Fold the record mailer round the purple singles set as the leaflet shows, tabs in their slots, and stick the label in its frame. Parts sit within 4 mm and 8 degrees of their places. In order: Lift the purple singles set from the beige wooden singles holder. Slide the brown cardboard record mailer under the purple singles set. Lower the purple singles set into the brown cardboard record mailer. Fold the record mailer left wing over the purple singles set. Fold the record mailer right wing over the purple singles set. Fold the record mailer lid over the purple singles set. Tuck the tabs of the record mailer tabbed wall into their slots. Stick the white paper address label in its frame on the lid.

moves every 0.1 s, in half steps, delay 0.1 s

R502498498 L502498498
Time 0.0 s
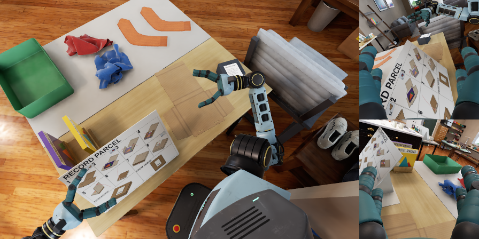C567 R518671359401507485483469593112t519434631i519566631m481566631r481434631e591699301 L436664265567507574567538436112t519566631i519434631m481434631r481566631e436649158

B501501495
B503503482
B506505465
B508507450
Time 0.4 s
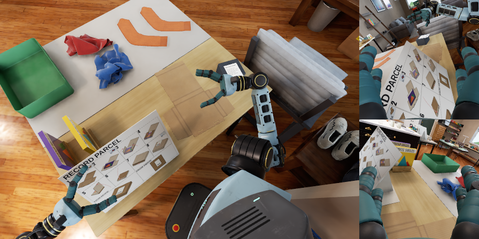C567 R522671359401507489487469594112t519434631i519566631m481566631r481434631e592699299 L437664269569507572565538434112t519566631i519434631m481434631r481566631e433649160

R500500500 B510509440
B511509437
L502500498 B510509439
B509508447
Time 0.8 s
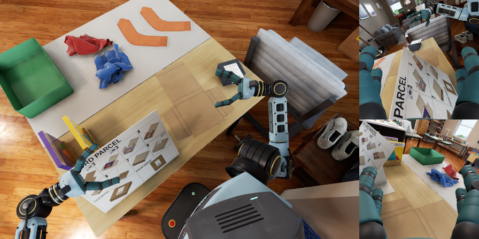C567 R540671360400507507504469595112t519434631i519566631m481566631r481434631e598699288 L440664286581507558552537423112t519566631i519434631m481434631r481566631e418649178

B507506459
B504503475
hold
hold
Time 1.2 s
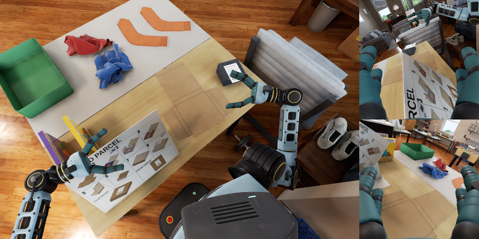C567 R551671358402507517514469594112t519434631i519566631m481566631r481434631e601699280 L443665296587507549543537418112t519566631i519434631m481434631r481566631e408649194

hold
hold
hold
R456520502522490485500 L483468535526484513500t500490500i500510500m500510500r500490500
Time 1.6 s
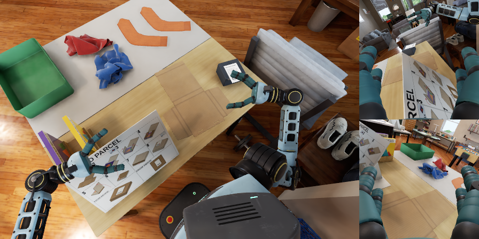C567 R551671358402507517514469594112t519434631i519566631m481566631r481434631e601699280 L443664295587507549543538418112t519566631i519434631m481434631r481566631e409649194

R412538504544480470500 L465436569552468525500t500488500i500512500m500512500r500488500
R380548507563472459500 L446412594570456537500t500489500i500512500m500512500r500488500
R372548508572470454500 L437402600572450540500t500489500i500511500m500511500r500489500
R376540505578468453500 L430394594571446543500t500489500i500511500m500511500r500489500
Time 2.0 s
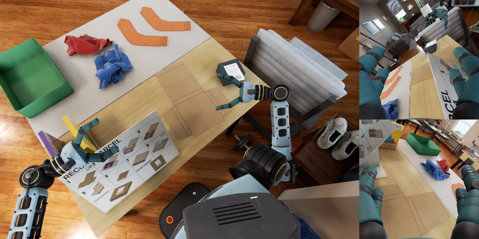C567 R537677359402520509497446584112t519434631i519566631m481566631r481434631e600700285 L437655307577503564548564439092t519554631i519446631m481446631r481554631e408649196

R383532504583468454500 L427390585569444543500t500489500i500511500m500511500r500489500
R391520503587466456500 L424388575565440544500t500489500i500511500m500511500r500489500
R398512504589466455500 L420388566559438544500t500489500i500511500m500511500r500489500
R404500505591468455500 L415390558553438545500t500499500i500501500m500501500r500499500
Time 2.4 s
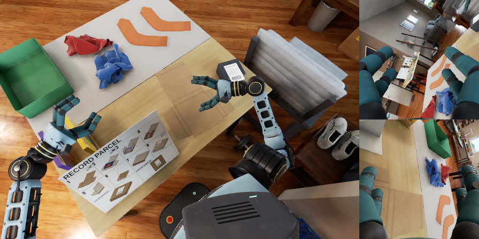C567 R518683360409541506467419548112t519434631i519566631m481566631r481434631e600698297 L425637322555491583540590483066t519540631i519458631m481458631r481542631e408649200

R410492506593468457500 L412394549546436544500t500491499i500514499m500514499r500486499
R418480507595468457500 L410398539540434543500t500497500i500504500m500504500r500496500
R426470508597470458500 L409402529536434541500i500504500m500505500r500496500
R435460509597472458500 L408410519528432541500
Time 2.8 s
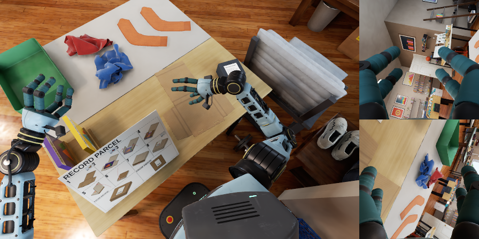C567 R504683362418556514444417502112t519434631i519566631m481566631r481434631e600690312 L412622330531480593519597514051t519533631i519466631m481466631r481534631e409649205

R441450510597472458500 L407416513522432539500
R447438509599474458500 L406426505515432536500
R453428509599476458500 L407436499509432533500
R461418507599482458500e461408572 L408448493500434530500
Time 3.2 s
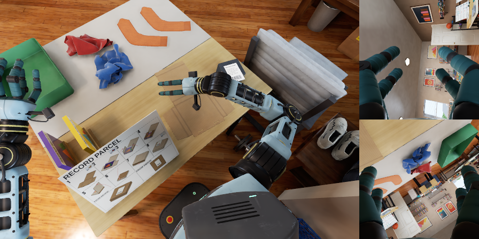C567 R492674365431561538429452448112t519434631i519566631m481566631r481434631e600674329 L394606334497470595484594529052t519534631i519466631m481466631r481534631e409646209

R470416504594486461500e443456554 L407460487494434529500
R482434500569492472500 L409474482485436526500
L410486478479438523500
R498484498 L414500476472442518500
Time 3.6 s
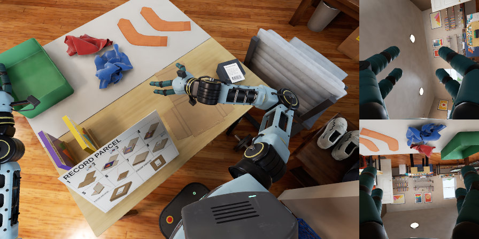C567 R488662366439551560429497430112t519434631i519566631m481566631r481434631e593663339 L378601333469471591461591515052t519534631i519466631m481466631r481534631e410635209

L415512471466444515500
L421526469457448512500
L427540468451452509500
L433554465446458505500
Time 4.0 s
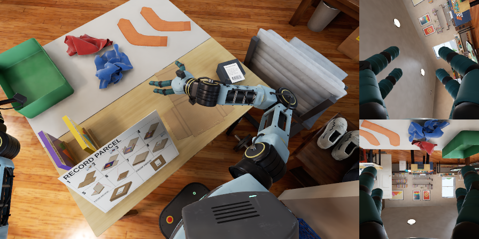C567 R487661366439550562429500430112t519434631i519566631m481566631r481434631e591663339 L364604329445484582452586485052t519534631i519466631m481466631r481534631e413622210

L440564464442464502500
L450574462437470499500e529454520
L460584461435476495500e519474520
L472594461430484491500e504500516
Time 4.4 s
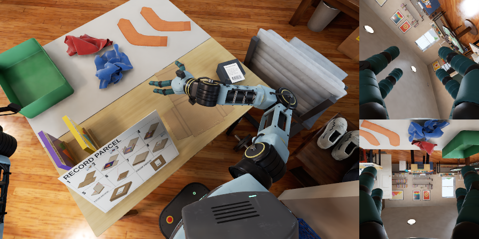C567 R487661366439550561429500430112t519434631i519566631m481566631r481434631e591663339 L354615324430508571457575449052t519534631i519466631m481466631r481534631e418612212

L485604462428492488500e494518515
L495612462425500484500e492522513
L505614461425508482500e494520517
L519618461426516478500e496518517
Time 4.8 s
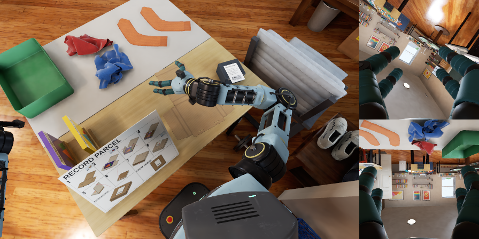C567 R487661366439550561429500430112t519434631i519566631m481566631r481434631e591664339 L351633317428539558463550422052t519534631i519466631m481466631r481534631e418613213

L531618459426524476500e495520519
L541616458428532474500e492524517
L551614457429538469500e493528519
L560612453433544467500e493530519
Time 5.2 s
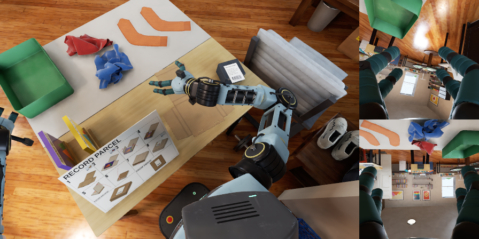C567 R487661366439550561429500430112t519434631i519566631m481566631r481434631e591663339 L355651312440565546458524412052t519534631i519466631m481466631r481534631e417616215

L568608452436552462500
L576598451440558460500
L578588451446560459500
L560560463463544469500
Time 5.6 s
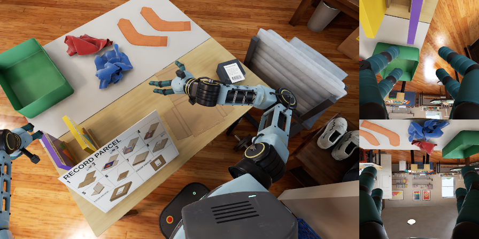C567 R487661366439550561429500430112t519434631i519566631m481566631r481434631e591664340 L368672303470591528434501425052t519534631i519466631m481466631r481534631e415621217

hold
hold
L505504495
hold
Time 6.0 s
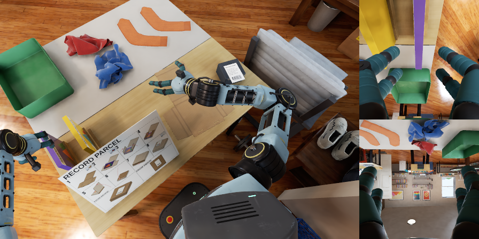C567 R487661366439550561429500430112t519434631i519566631m481566631r481434631e591664340 L374678300483596520424500435052t519534631i519466631m481466631r481534631e414624218

hold
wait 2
R503498495 L501498496
hold
hold
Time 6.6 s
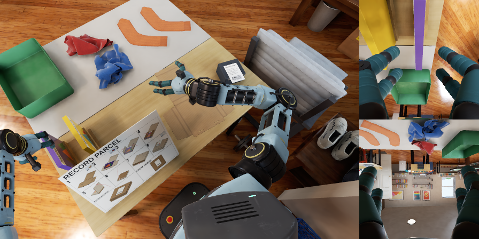C567 R487661366439550561429500430112t519434631i519566631m481566631r481434631e591664339 L374678300483597520424500435052t519534631i519466631m481466631r481534631e414624218

L501498496
hold
hold
L495544505t500495500i500505500m500505500r500495500
L488586512e498538529
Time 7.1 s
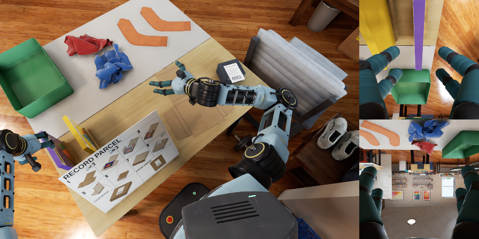C567 R488661366439550561429500430112t519434631i519566631m481566631r481434631e591663339 L374678299483596520424500435052t519534631i519466631m481466631r481534631e414624218

L482612517t500495500i500505500m500505500r500495500e501548536
L482610517t500494500i500506500m500506500r500494500
L482602517i500506500r500494500
L486592514t500492498i500512497m500512497r500488497
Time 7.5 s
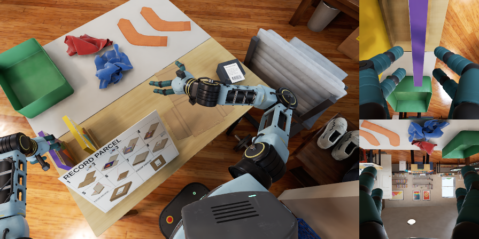C567 R488661366439550561429500430112t519434631i519566631m481566631r481434631e591663339 L371695302484597520424501435039t519527632i519472632m481473632r481528632e414631223

L491564509t500498499i500502499m500502499r500498499
Li500501500
L500512500t500502501i500497501m500497501r500503501
Lt500497501i500504501m500503501r500497501
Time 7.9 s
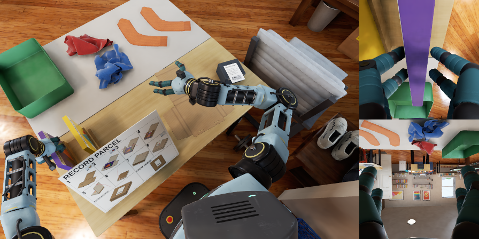C567 R488661366439550561429500430112t519434631i519566631m481566631r481434631e592663339 L369705304484597520424500435030t519523630i519477631m481477630r481524630e415638227

hold
Lt500495500i500505500r500495500
Lt500494500i500506500m500505500r500495500
Lt500494500i500506500m500505500r500495500
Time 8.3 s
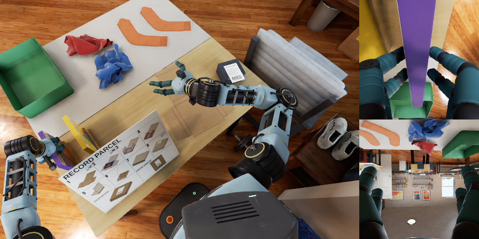C567 R488661366439550561429500430112t519434631i519566631m481566631r481434631e592663339 L369706304483597520424500435024t519520631i519480631m481480631r481521631e415638227

Lt500495500m500505500r500495500
Lt500499500i500501500m500505500r500495500
Lt500498499i500503499m500502499r500499499
Lt500487494i500520491m500519492r500482492
Lt500476488i500535480m500534480r500467481
Lt500469481i500543468m500543469r500458470
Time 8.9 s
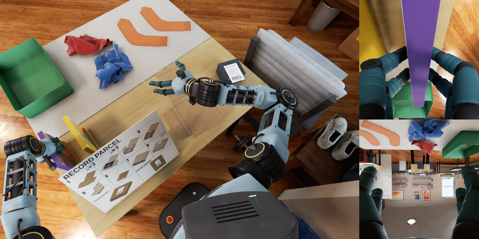C567 R488661366439550561429500430112t519434631i519566631m481566631r481434631e592663339 L369706304483597520424500435015t519516631i519484631m481484631r481516631e415638227

Lt500470483
Lt500471483i500542469m500541470r500460471
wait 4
L501496496
L501494496
hold
hold
hold
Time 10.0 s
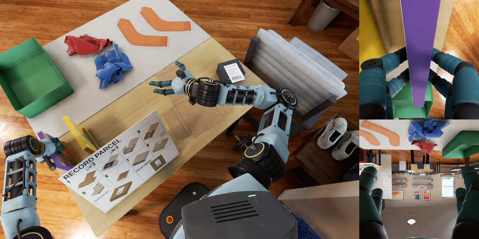C567 R488661366439550561429500430112t519434631i519566631m481566631r481434631e592663339 L369706304483597520424500435013t519514630i519485631m481485631r481514630e415638227

L504458497
L504422497
L503392495
L503386495500500502500e510450497
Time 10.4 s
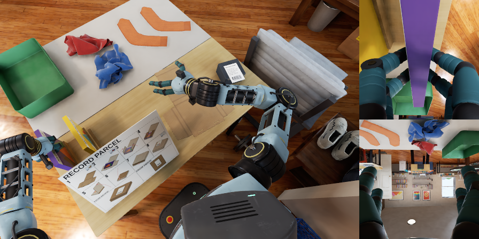C567 R487661366439550561429500430112t519434631i519566631m481566631r481434631e592663339 L369698304483596520424501435013t519514630i519485631m481485631r481514630e415636226

L503388494505500507500
L505396493512500511500
L507408489518498516500
L510416486525500521500
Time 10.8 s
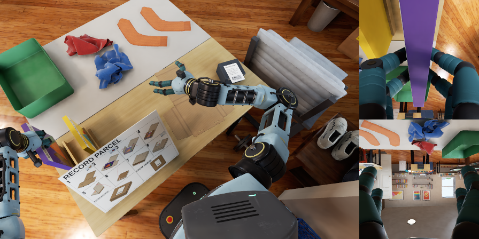C567 R488661366439550561429500430112t519434631i519566631m481566631r481434631e592663339 L369681304479595524424500435013t519514630i519485631m481485631r481514630e415627223

L512424482530500524500
L516428482534502524500e492468414
L517426479535502517500e497474418
L519420477533504508500
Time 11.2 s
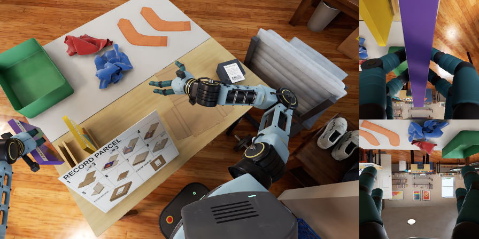C567 R488661366439550561429500430112t519434631i519566631m481566631r481434631e592663339 L371668302467586539424500435013t519514630i519485631m481485631r481514630e413621209

L522412473529506494500
L524404470526508482500
L524396466522510473500
L526396466519514465500
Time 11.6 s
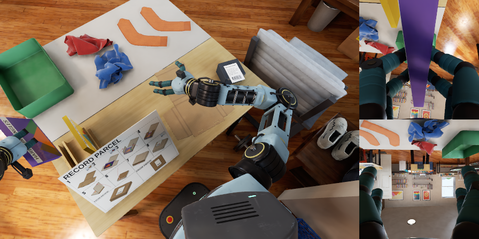C567 R488661366439550561429500429112t519434631i519566631m481566631r481434631e592663339 L374654298471579554422513439013t519514630i519485631m481485631r481514630e413619197

L528406466519514459500e501498480
L532424469518516457500t500472484m500541469e500502484
L534444471518516455500e498510486
L537462475520516455500e494518487
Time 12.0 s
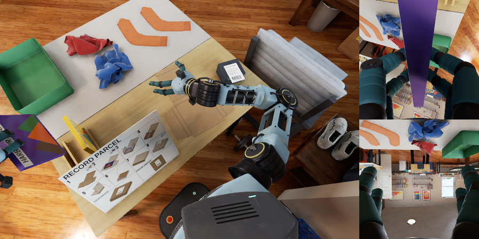C567 R488661366439550561429500430112t519434631i519566631m481566631r481434631e592663339 L378640294490578562423534446013t519514630i519485631m481485631r481514630e413619191

L537478477520516455500
L537492479520516457500
L539504478518516455500
L540510480518516455500
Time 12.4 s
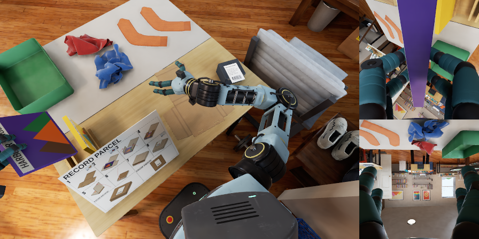C567 R487661366439550561429500430112t519434631i519566631m481566631r481434631e591663339 L385636290517569571431560458013t519514630i519485631m481485631r481514630e412622188

L542518482520516455500
L542524484520516455500
L542530484520516455500
L542534484520516455500e494556483
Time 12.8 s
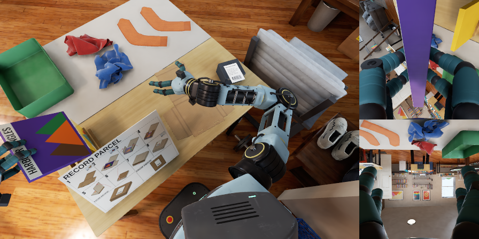C567 R487661366439550561429500430112t519434631i519566631m481566631r481434631e591663339 L393639287538554575446579471013t519514630i519485631m481485631r481514630e411629184

L544538484518516455500e494562487
L544538484518516455500e496568486
L544540486520516455500e498566488
L544540486520514455500e503566492
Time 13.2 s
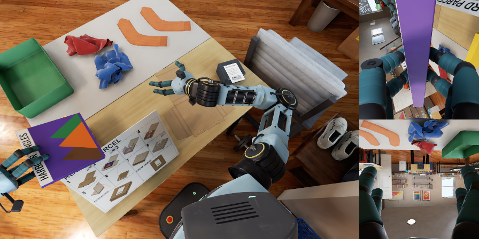C567 R487661366439550561429500430112t519434631i519566631m481566631r481434631e591663339 L400645285556535575465592483013t519514630i519485631m481485631r481514630e411638181

L544542486520514455500e503572494
L545542488520516455500e506586501
L547542487520516455500e512596502
L542538486519514459500e517602508
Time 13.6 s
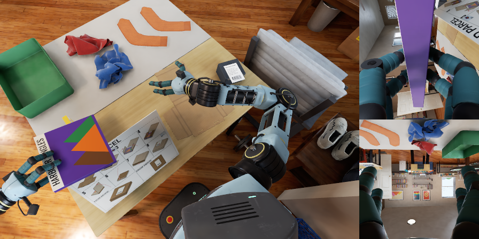C567 R488661366439550561429500430112t519434631i519566631m481566631r481434631e591663339 L408651283568511573488599496013t519514630i519485631m481485631r481514630e411650179

L529526488514510470500e517578506
L515514492t500473485m500542468
hold
hold
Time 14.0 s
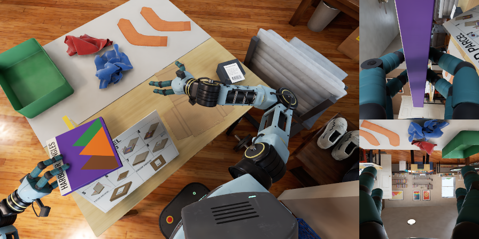C567 R487661366439550561429500430112t519434631i519566631m481566631r481434631e592663339 L412655282572495569504600503013t519514630i519485631m481485631r481514630e414663179

hold
L504498499500500498500
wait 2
B499497498
L502498498 B496488493
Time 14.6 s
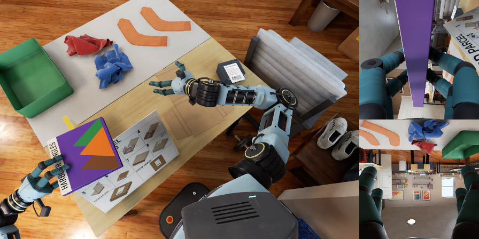C567 R487661366439550561429500430112t519434631i519566631m481566631r481434631e592663339 L412656282572495569505600502013t519514630i519485631m481485631r481514630e414663179

B491476486
B487464479
B483454474
B480447470
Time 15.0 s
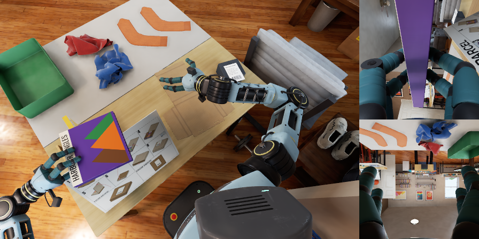C567 R501661371442550564426500433112t519434631i519566631m481566631r481434631e606663341 L423656290575494566505600502013t519514630i519485631m481485631r481514630e421663188

B478444468
B478444467
R499498496 B480446469
B482451472
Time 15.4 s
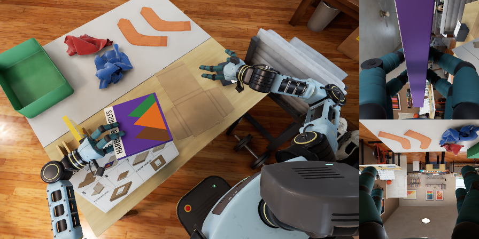C567 R536661383447550568421500439112t519434631i519566631m481566631r481434631e640663343 L450655309580495559505600502013t519514630i519485631m481485631r481514630e442663209

B485459476
B488470482
B493482489
hold
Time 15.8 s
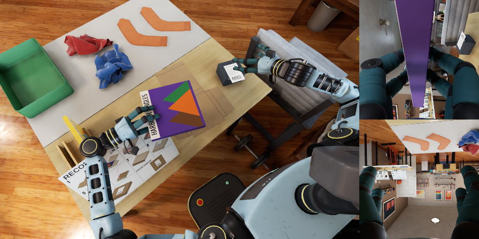C567 R571662391453550573416499446112t519434631i519566631m481566631r481434631e666663343 L480655325585495552505600501013t519514630i519485631m481485631r481514630e459663224

hold
hold
hold
hold
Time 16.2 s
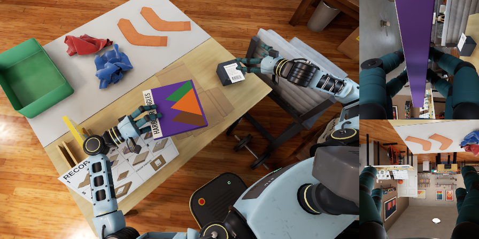C567 R571661391454550573416500446112t519434631i519566631m481566631r481434631e668663343 L479656325585494552506600501013t519514630i519485631m481485631r481514630e460663225

hold
Lt500473486i500543468
hold
hold
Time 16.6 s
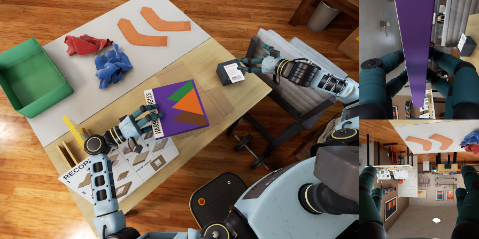C567 R573661391454550573416500446112t519434631i519566631m481566631r481434631e668663343 L481655325585495552505600501013t519514630i519485631m481485631r481514630e460663225

hold
hold
R483530478491500495500
R462560457480502489500
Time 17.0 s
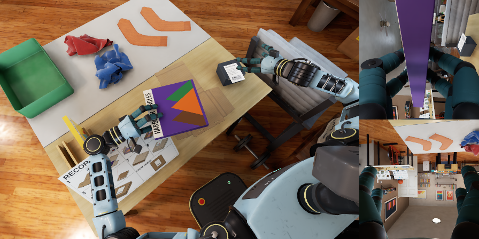C567 R572661391454550573416500446112t519434631i519566631m481566631r481434631e668663343 L480656325585495552505600501013t519514630i519485631m481485631r481514630e460663225

R443584441473502483500
R437590436471502482500
R436592432471500482500
R438592432471500482500
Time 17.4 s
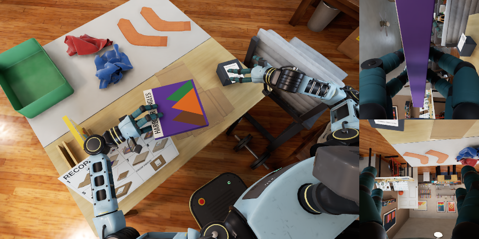C567 R565673384459562567415500448112t519434631i519566631m481566631r481434631e657672347 L480656325585495552505600501013t519514630i519485631m481485631r481514630e460663225

R438594432471500482500
R438594434471500482500
R438594434469502482500
R438594434469502482500
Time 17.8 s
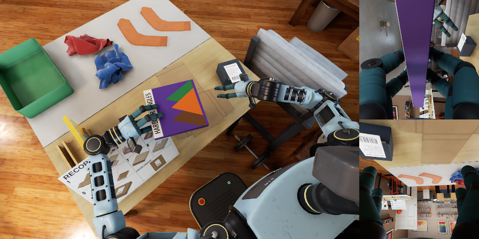C567 R554689373466576556415500448112t519434631i519566631m481566631r481434631e642680349 L481656325585495552505600501013t519514630i519485631m481485631r481514630e460663225

R438594434469502482500
R438594434469500482500
R438594434470500484500
R443588437472500484500
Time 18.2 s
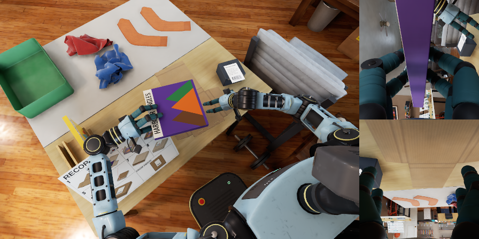C567 R544706362476588541414500449112t519434631i519566631m481566631r481434631e627687346 L480656325585495552505600501013t519514630i519485631m481485631r481514630e460663225

R459562453480500489500
R480532474
hold
hold
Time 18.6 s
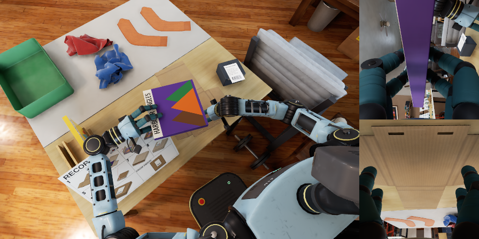C567 R536718353483594530414501450112t519434631i519566631m481566631r481434631e618690343 L480656325585495552505600501013t519514630i519485631m481485631r481514630e460663225

Lt500474487m500542467
hold
hold
hold
hold
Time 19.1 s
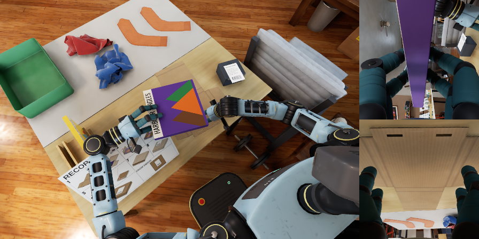C567 R536718353483594530414500449112t519434631i519566631m481566631r481434631e618691343 L480656325585495552505600501013t519514630i519485631m481485631r481514630e460663225

R504498501
hold
hold
hold
R495532511487500494500
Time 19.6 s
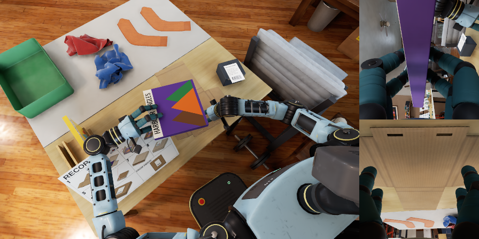C567 R536718353483594530414500449112t519434631i519566631m481566631r481434631e618690343 L480656325585495552505600501013t519514630i519485631m481485631r481514630e460663225

R489564522474500485500
R482588531465500481500
R480594531463500479500
R483586527467500482500
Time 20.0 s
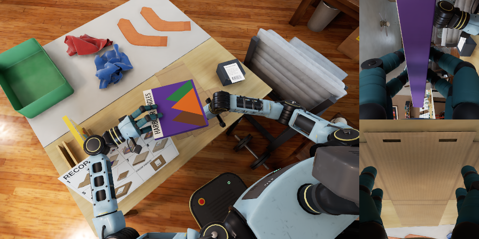C567 R534728357491598516414500449112t519434631i519566631m481566631r481434631e614691342 L480656325585495552505600501013t519514630i519485631m481485631r481514630e460663225

R489572520474500485500
R494556513483500492500
R499544506489500495500
R501528504
